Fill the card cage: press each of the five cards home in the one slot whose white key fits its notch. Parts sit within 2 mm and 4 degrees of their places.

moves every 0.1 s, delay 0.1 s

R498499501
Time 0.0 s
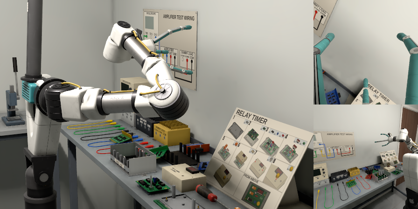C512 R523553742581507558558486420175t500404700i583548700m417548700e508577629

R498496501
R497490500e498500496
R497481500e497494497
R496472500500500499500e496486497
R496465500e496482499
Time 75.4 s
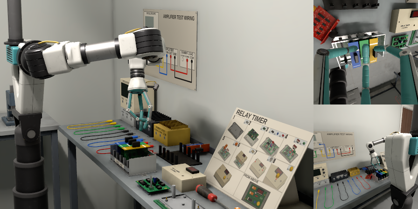C512 R482632759503593463477464409049t500468699i526516699m527484665e491542702

R501499520500544486500
R501499520499544485500
R501499520499544485500
R501499519498545485500e500498518
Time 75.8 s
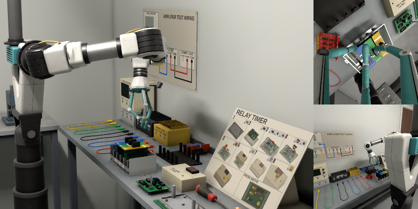C512 R483632765499593462433471431049t500468699i526516699m527484665e491542707

R501499519498545485500e500498517
R501498520497545485500e499496520
R501499520497544485500
R501499520496544485500
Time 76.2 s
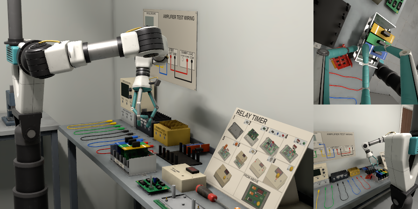C512 R483632771495592461406483471049t500468699i526516699m527484665e491541714

R501499520496544485500
R501499520496544485500
R501501520495544485500
R501505520495544485500
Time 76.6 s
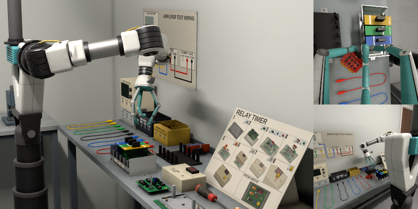C512 R484632777491591461402498518049t500468699i526516699m527484665e491541720

R501517519495543485500
R501531518495540486500
R501546514496532489500
R501555510497523492500
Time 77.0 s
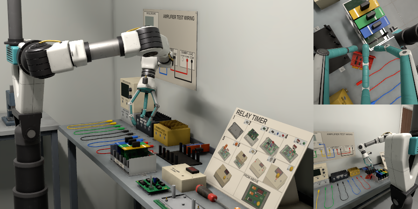C512 R484636783487591461421515559049t500468699i526516699m527484665e490543727

R500555506498514495500
R499548503
R498532502
hold
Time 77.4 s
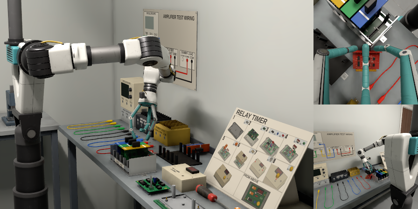C512 R485653785485591460436522574049t500468699i526516699m527484665e490552732

R499507500
hold
R499500500
hold
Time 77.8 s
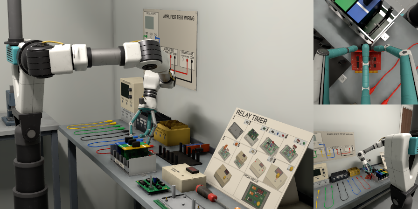C512 R484658786485591461436522574049t500468699i526516699m527484665e490555733

R498500500
R497506499
R496513497
R496518496500499500500
R496519495e500508500
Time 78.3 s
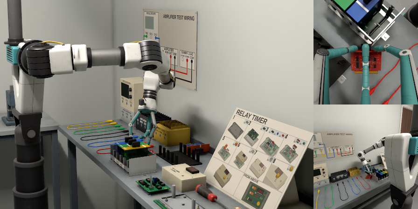C512 R484659785485591461436522574049t500468699i526516699m527484665e490556733

R496518496
R497516497
hold
R498505499
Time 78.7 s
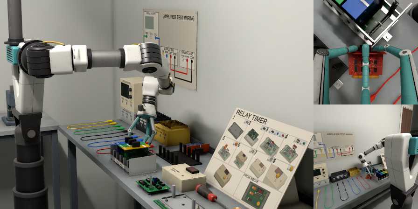C512 R483665784485591461436522574049t500468699i526516699m527484665e490558733

hold
R498500500
hold
hold
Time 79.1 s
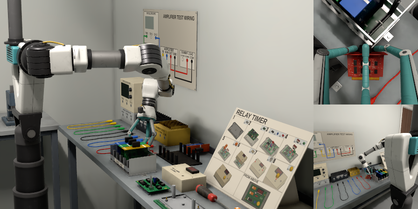C512 R483667783485591461436522573049t500468699i526516699m527484665e490559733

Rt500502501i498498501
hold
Rt500503500i497498500
Rt500504500i496498499
Ri496498499
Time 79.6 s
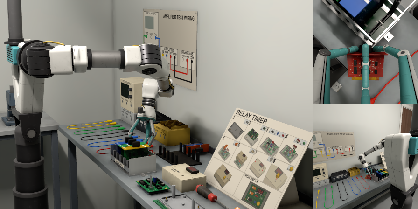C512 R483667783485591461436522574045t500471700i524514700m527484665e490559733

Rt500503500i497498500
Rt500504500i497498500
hold
Rt500504499i497497500
Rt500506499
Ri497496499
Ri496495499
Rt500506499
hold
R499497501502500499500t500504499i497498499
R499488501510500496500t500502499
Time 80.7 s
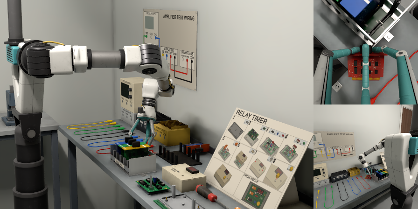C512 R483667783485591461436522574039t500477700i520512700m527484665e490559733

R499477501519500492500
R500466502529500489500t500502500
R500461504535500487500i498497499
R501460509539500486500
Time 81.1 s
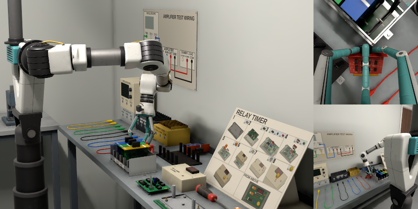C512 R484663785492596475437514576039t500476700i520513700m527484665e492553722

R502462512541500485500
R503466516541500485500
R503469518540500485500
R503466519533499488500e487502443
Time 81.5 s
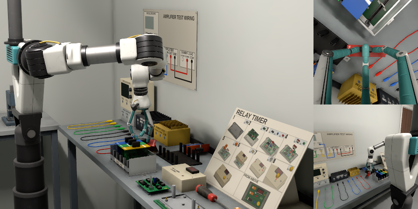C512 R487652790508598517437492577039t500476701i520513700m527484665e491547696

R503462517523499492500e489497461
R503461515507500498500e495485490
R502466512493500504500e501481514
R501476509489500505500
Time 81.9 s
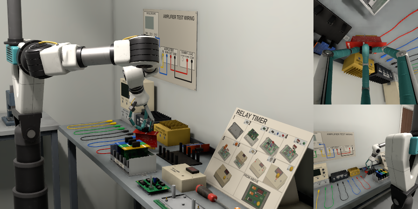C512 R489640797517588544435477573039t500476701i520513700m527484665e488546683

hold
hold
hold
R499498499499500500500
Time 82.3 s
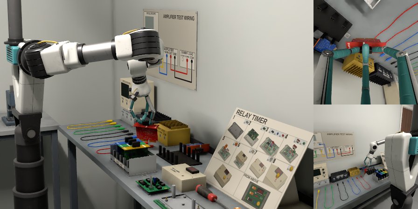C512 R489635799513593535436481575039t500476701i520513700m527484665e488542689

hold
hold
R496489499500491500500
R494481498500480500500
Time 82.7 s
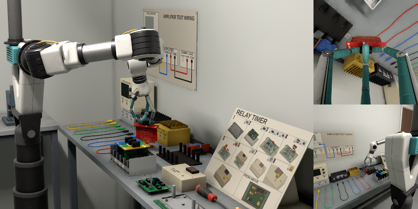C512 R489635798513593535436481575039t500476701i520513700m527484665e488542689

R492478497499468500500
R491482496499460500500
R490489496499455500500
R490492496500453500500
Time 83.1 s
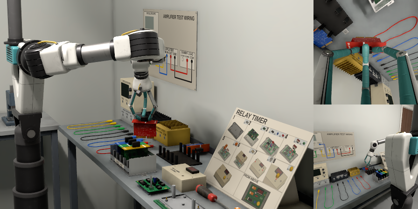C512 R487630798504593536419482555039t500476701i520513700m527484665e488543685

R490495496500452500500e502516500
R490495496500452499500e503513506
R489496496500451499500e504510510
R489496495500451499500
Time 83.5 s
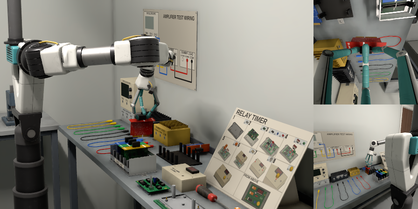C512 R483628796486594533402482510039t500476701i520513700m527484665e488547685

R489496494500451499500
R490495494500451499500
R490496494500451499500
R489496493500451499500
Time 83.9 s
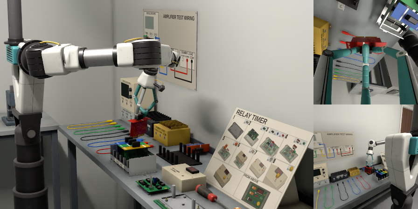C512 R479627793473594522410483460039t500476701i520513700m527484665e490550690

R489496493500452499500
R489496492500452499500e504499524
R489496491500452499500e502496525
R489495491500451499500
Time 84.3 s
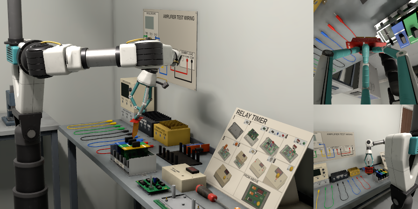C512 R476627790467594506441484421039t500476701i520513700m527484665e491551698

R489496490500451499500
R489495490500451499500
R489495489500452499500
R489496488500452499500
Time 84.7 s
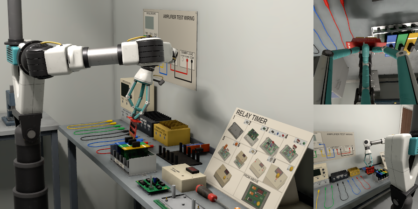C512 R473626786469594489489485402039t500476701i520513700m527484665e492549706

R489496487501452500500
R489496485501452500500e499491509
R489496484501452500500
R488496483501452500500
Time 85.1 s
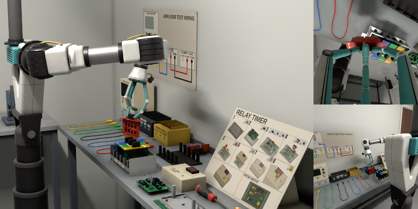C512 R471625781479595476538485409039t500476701i520513700m527484665e492548710

R489496483500452500500
R489495482501452500500
R490495481500452500500
R490496481501452500500
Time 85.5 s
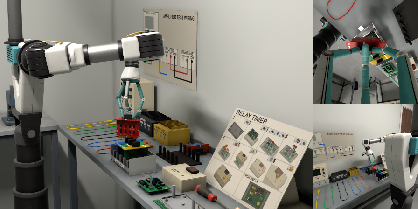C512 R469624775493595470578486439039t500476701i520513700m527484665e492545711

R491496482500456500500
R492497484500463501500e499495485
R494497489500475501500e499495487
R496498494500486501500
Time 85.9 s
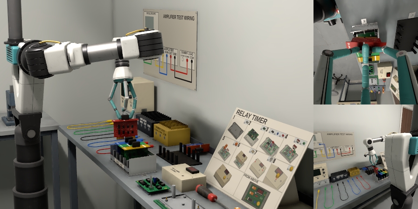C512 R467623769508595471597486482039t500476701i520513700m527484665e491543708

R498498498500494500500
R498499500
R498499501
hold
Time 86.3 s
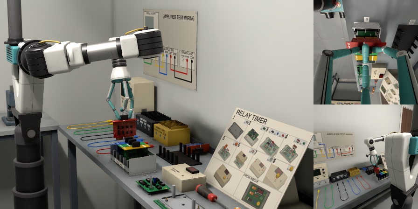C512 R467623768511595472599487494039t500476701i520513700m527484665e491542706

hold
R499502499
R499505498
R499505498
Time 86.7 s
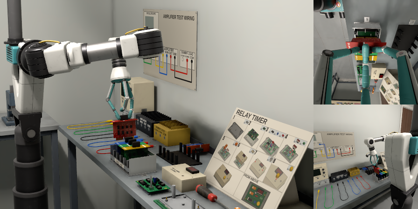C512 R467623768511595472599487494039t500476701i520513700m527484665e491542707

hold
hold
hold
hold
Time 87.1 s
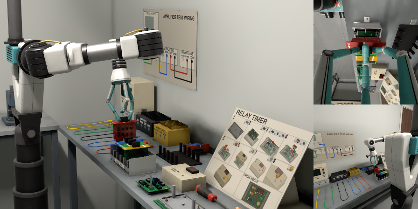C512 R467625767511595472599487494039t500476701i520513700m527484665e491543706

R499505500501500499500
R499511499
R499517499
R499520499
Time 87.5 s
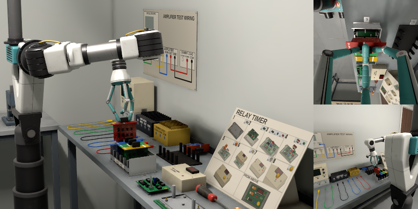C512 R467626767511596473599487494039t500476701i520513700m527484665e491544706

R499520500
R499519501
R499516501
R499515500
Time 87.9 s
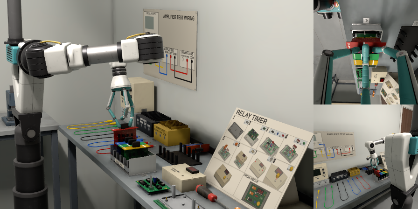C512 R468632767512596473599486494039t500476701i520513700m527484665e492547706

R500515498
R501514495
R501510495
hold
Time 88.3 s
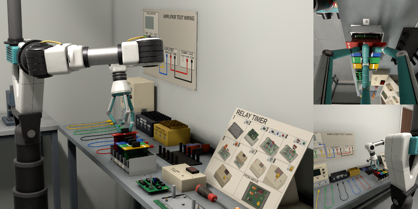C512 R468637766512596473599486494039t500476701i520513700m527484665e492550706

hold
hold
hold
R498507501
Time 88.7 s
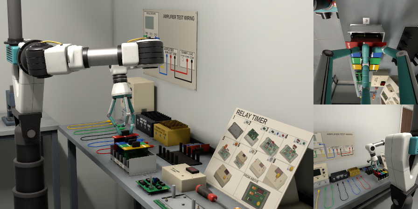C512 R468639765512596473599486494039t500476701i520513700m527484665e492551705

R499515501
R499521501
R499521501
R498520500
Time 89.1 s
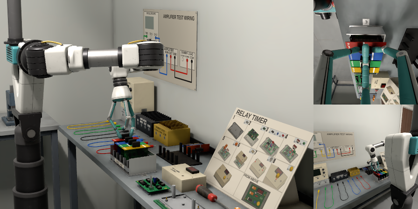C512 R468643766512596473599486494039t500476701i520513700m527484665e492553705

R499519500t500501500
R500518500
R502516501500501499500i499496500
R502509501e500502500
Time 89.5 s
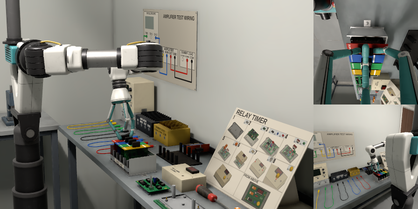C512 R467645765511596473599487495038t500480698i519517698m527484665e492555706

R502501501e500496499
R502496501i499495501
R501493500t500499501
R500493500t500501500
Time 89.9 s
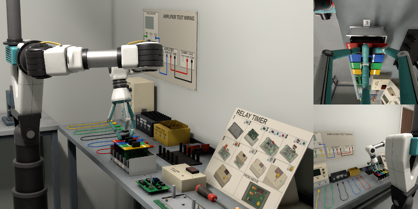C512 R468644765511596473599487494039t500477700i519514699m527484665e492554706

hold
hold
hold
Rt500502500
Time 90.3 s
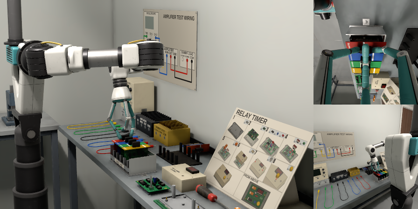C512 R468643765512596473599486494039t500476700i520514700m527484665e492553706

Rt500501500
Rt500497500i503502500
Rt500498499
Rt500498499
Rt500497500i504501500
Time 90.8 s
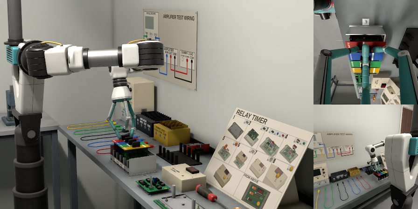C512 R468643765512596473599486494043t500473700i523515700m527484665e492553706

Rt500496500i504501500
Rt500496500
hold
hold
Ri501499500
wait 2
R504486502501500500500
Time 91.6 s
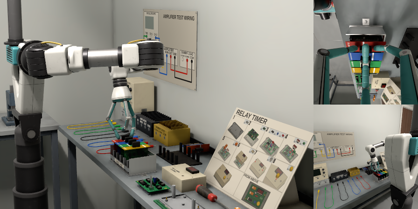C512 R468643765512596473599486494049t500468700i527515700m527484665e492553706

R513474503503500501500
R533472506509501503500
R553481508514502505500
R570491511519502506500t500501500
